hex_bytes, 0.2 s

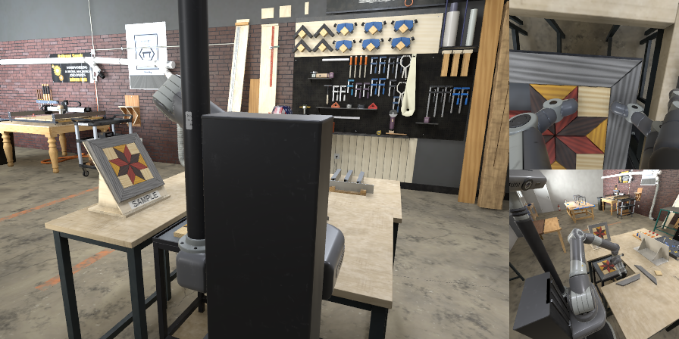R -76 514 1240, 10 99 13, 93 -4 -37, 53, tips 0 -39 162, 30 124 157, 0 37 164, -30 125 157. Base. Camera 543, 0 24 97, 100 -1 0

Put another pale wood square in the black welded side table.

83981577B7FF7FF80EA908008097EB8008008008007F67F3800800800800800800
